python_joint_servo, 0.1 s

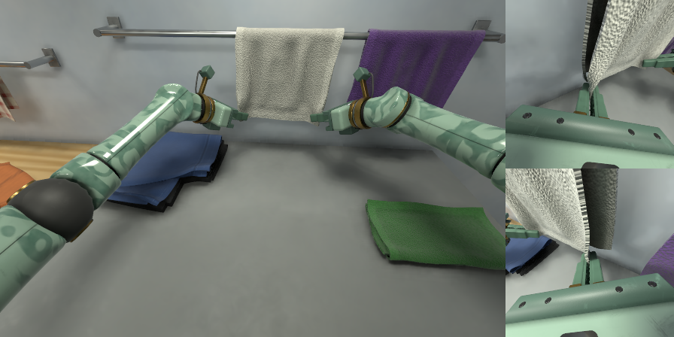R joints 101 23 -91 48 -64 30 -47, 821 -113 967, 68 60 -42, 66 -75 0, 3. L joints 86 15 -48 47 92 -49 -18, 822 91 962, 67 -61 -42, -67 -74 0, 4. Torso joints 211. Base. Head 5 38. Camera 212 7 1256, 78 7 -62, 9 -100 0
right.servo_j([1.769, 0.399, -1.592, 0.845, -1.111, 0.530, -0.813])
right.gripper.move(0.003)
left.servo_j([1.495, 0.255, -0.838, 0.817, 1.613, -0.855, -0.321])
left.gripper.move(0.004)
torso.move(0.211)
base.move(0.000, 0.000, 0.000)
head.move(0.088, 0.662)

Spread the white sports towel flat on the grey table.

right.servo_j([1.850, 0.504, -1.712, 1.060, -1.167, 0.482, -0.579])
right.gripper.move(0.000)
left.servo_j([1.465, 0.359, -0.883, 1.045, 1.563, -0.919, -0.076])
left.gripper.move(0.000)
head.move(0.089, 0.663)
